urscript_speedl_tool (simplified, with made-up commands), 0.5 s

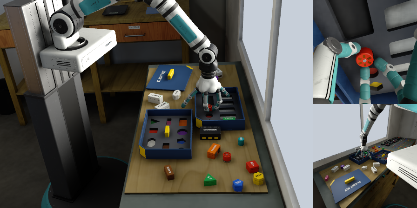R 163 861 1385, 0 100 1, 27 1 -96, 35, tips 0 -25 146, 106 -34 135, 15 21 147, -15 21 146, -105 -34 135. Base. Camera 1708, -4 52 86, 100 8 0

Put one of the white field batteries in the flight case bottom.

speedl(in_tool([0.002, -0.004, -0.026, 0.00, 0.01, -0.01]), a=5)
rq_move(181)
set_thumb([0.000, -0.015, 0.000])
set_index([0.004, -0.002, -0.003])
set_middle([0.008, 0.011, 0.000])
set_ring([-0.009, 0.013, 0.000])
set_little([-0.006, -0.002, -0.005])
set_base([0.000, 0.000, 0.000])
